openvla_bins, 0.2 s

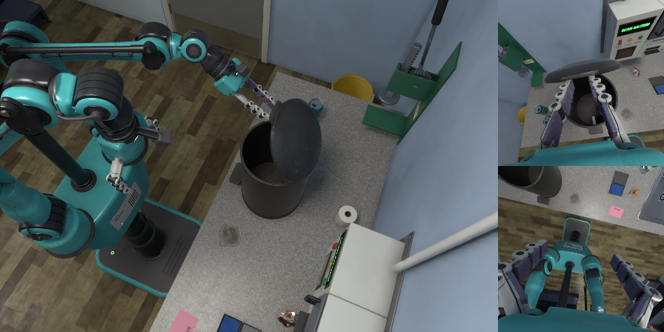R -232 -1 795, 0 43 90, -39 83 -40, 116. L 52 -157 1007, 72 54 43, -39 83 -40, 30. Camera 1399, 0 -43 -90

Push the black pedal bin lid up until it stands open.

128 128 128 128 128 128 255 159 133 108 129 125 129 67
